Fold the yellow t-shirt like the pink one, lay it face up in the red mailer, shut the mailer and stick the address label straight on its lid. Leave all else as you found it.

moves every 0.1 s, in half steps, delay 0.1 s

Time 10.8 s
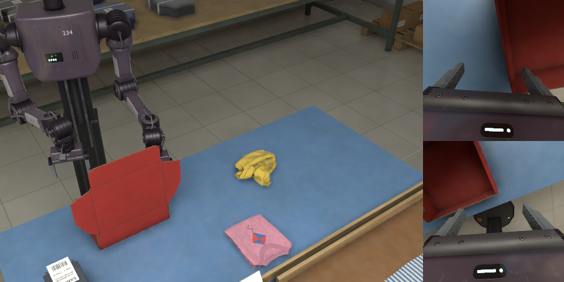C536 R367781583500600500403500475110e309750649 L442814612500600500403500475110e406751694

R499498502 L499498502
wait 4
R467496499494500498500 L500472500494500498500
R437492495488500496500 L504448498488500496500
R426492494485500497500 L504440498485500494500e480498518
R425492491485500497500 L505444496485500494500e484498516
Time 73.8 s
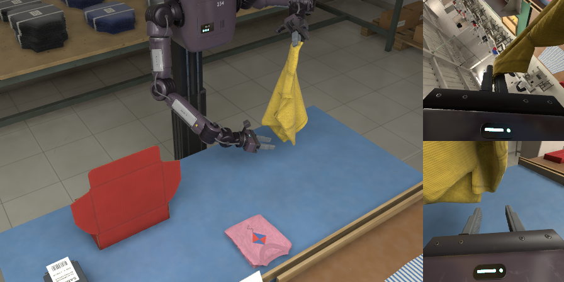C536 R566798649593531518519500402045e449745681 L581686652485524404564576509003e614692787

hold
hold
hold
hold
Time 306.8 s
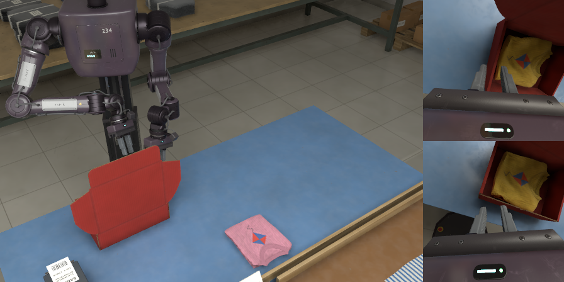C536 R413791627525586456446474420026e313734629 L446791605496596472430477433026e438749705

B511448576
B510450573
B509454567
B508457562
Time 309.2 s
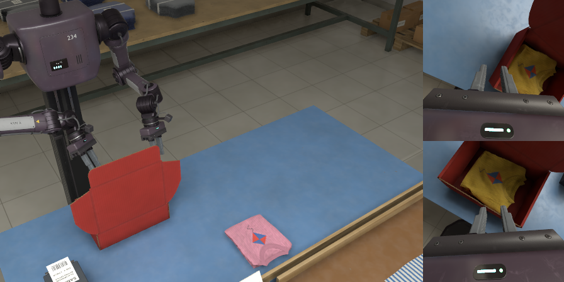C536 R384788600545582465459483410026e296710564 L446789621519591464448478417026e403746720

R454494434504522491503e451448492 L517492504493514488503
R455494437505522489500e445456500 L517492504494514487500
R455494437505520489500e434468514 L518492502494514487500
R455492437504520491500e423480526 L518492502494516487500
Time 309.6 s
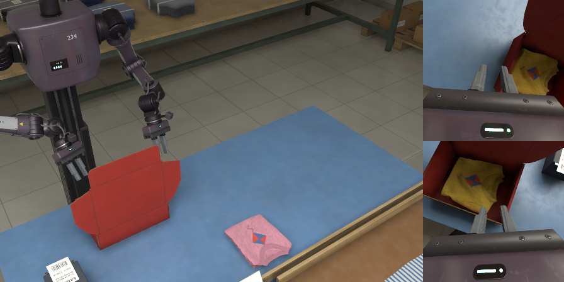C536 R374787585545580460444491418026e285698562 L451787621524588458437481425027e413741729

R453492436504522491500e431480529 L517492504494516487500
R453494436504522491500 L517492504494514487500
R457494434504522491500 L518492502494514487500
R456494436504522491500 L518492502494514487500
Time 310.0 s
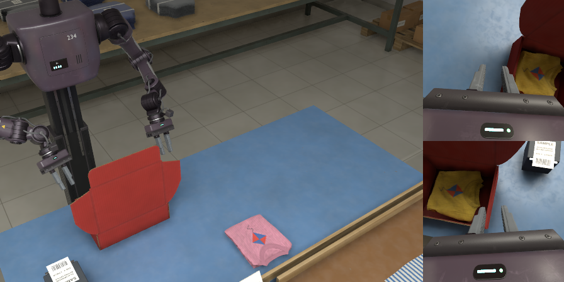C536 R364786570544578456430498428029e270693568 L455786621527583451427485433029e421735735

R454492434504522491500 L517492504494514487500
R455494437504522491500 L517492504493514488500
R457494441504520491500 L517492504493514488500
R472496465503512495500
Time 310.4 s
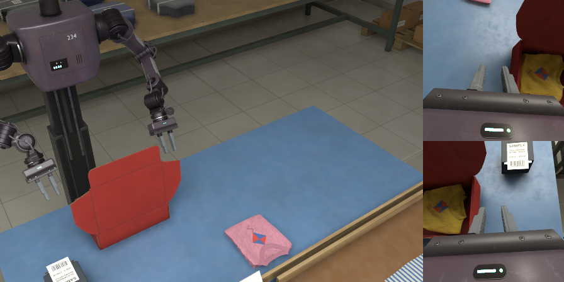C536 R354784555541577451419506441029e260688574 L459784621529578445419489443029e425730739

R492496490501504498500 L503498502499502497500
hold
hold
hold
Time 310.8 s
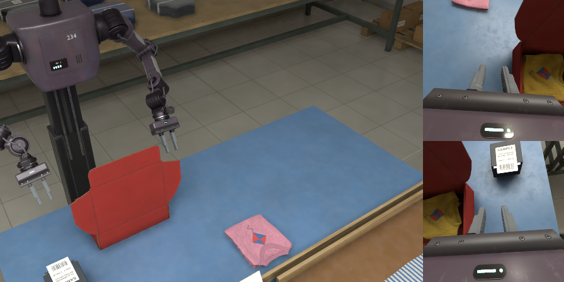C536 R351784551541576450417509446029e257686576 L460784621529576442416491446029e426729740

L498498503
hold
R499500504
R501500503
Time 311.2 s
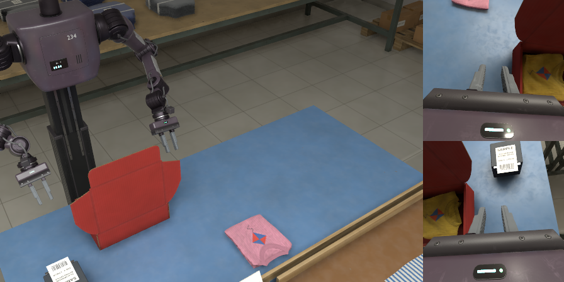C536 R351784551541576450417509446029e257686576 L460784621529576443416491446029e426729740

hold
hold
hold
R509480494501486496500
R519462486500474493500
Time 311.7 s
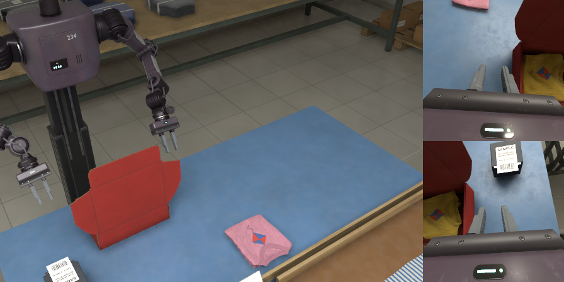C536 R351784551541576450417509446029e257686576 L460784621529576443416491446029e426729740

R520456484500470493500
R520456484500468493500
R521456483500468493500
R523458484500468493500
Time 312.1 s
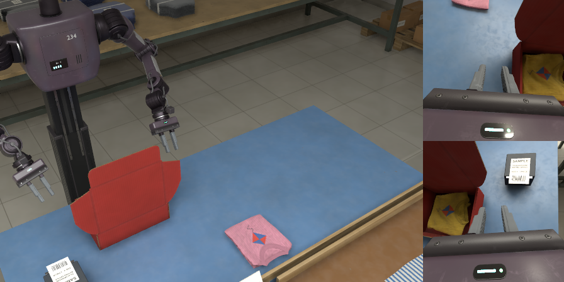C536 R355775547555574461431513429029e253682580 L460784621529576443416491446029e426729740

R521460485500468493500
R521460485500468493500
R522460488502468494500
R522462488502470494500
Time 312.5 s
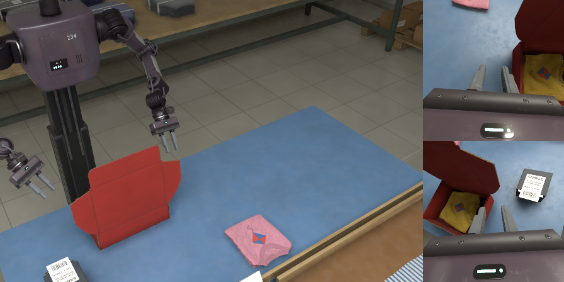C536 R360767543567571476451516414029e251680582 L460784621529576443416491446029e426729740

R523462486501470491500
R522464488501468491500
R522464488500468493500
R522466488500470493500
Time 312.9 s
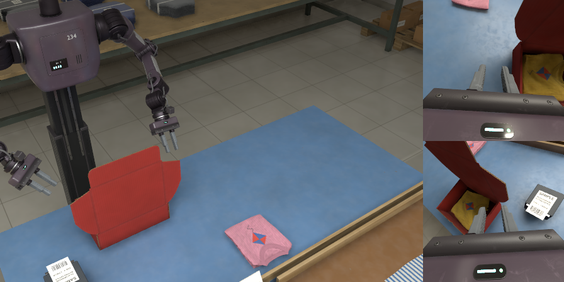C536 R365758540574567494475519405029e254680579 L460784621529576443416491446029e426729740

R524468489496470495500e529492471
R525468490492470497500e534488467
R527468491492470497500
R529472495492470497500
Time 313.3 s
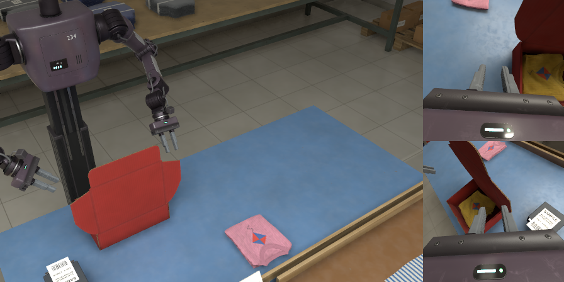C536 R371751537577564510498517401029e260678573 L460784621530576443416491446029e426729740

R534470496491472496500
R537472498492472497500
R539472499491470499500
R542474501489470498500
